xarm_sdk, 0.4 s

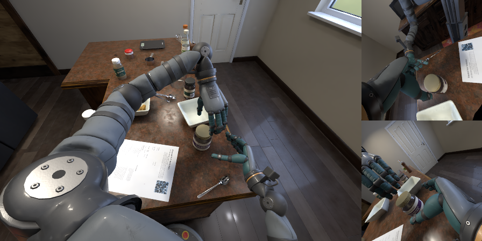R 431 93 1001, 0 97 -26, 100 0 0, 96, tips 15 -11 123, 21 103 125, 4 105 125, -12 105 122, -28 103 103. L 431 175 1076, 0 0 -100, 50 86 0, 82, tips 15 2 124, 21 -96 125, 4 -96 125, -12 -96 122, -27 -94 108. Camera 117 48 1471, 51 39 -76, 61 -80 0
right.set_servo_cartesian([431.2, 92.7, 1000.7, 179.1, -74.9, 91.0])
right.set_gripper_position(850)
right.move_thumb(15.0, -10.9, 123.1)
right.move_index(21.0, 102.8, 125.2)
right.move_middle(4.0, 104.9, 125.3)
right.move_ring(-12.5, 104.6, 121.7)
right.move_little(-28.2, 103.1, 102.9)
left.set_servo_cartesian([430.7, 174.9, 1076.0, -179.8, -0.1, 149.8])
left.set_gripper_position(730)
left.move_thumb(15.3, 1.9, 124.5)
left.move_index(21.0, -95.6, 125.4)
left.move_middle(4.1, -95.5, 124.9)
left.move_ring(-12.4, -96.5, 121.5)
left.move_little(-27.4, -93.6, 107.5)

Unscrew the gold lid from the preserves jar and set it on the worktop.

right.set_servo_cartesian([431.0, 119.7, 990.2, 179.1, -74.9, 91.0])
right.move_thumb(15.0, -8.9, 124.1)
right.move_index(21.0, 101.8, 125.2)
right.move_middle(4.0, 102.9, 125.3)
right.move_ring(-12.5, 103.6, 121.7)
right.move_little(-28.2, 102.1, 103.9)
left.set_servo_cartesian([431.4, 174.8, 1058.7, -179.8, -0.1, 149.8])
left.set_gripper_position(683)
left.move_thumb(15.3, -2.2, 124.5)
left.move_index(21.0, -93.6, 125.4)
left.move_middle(4.1, -93.5, 124.9)
left.move_ring(-12.4, -94.4, 121.5)
left.move_little(-27.4, -95.6, 106.5)
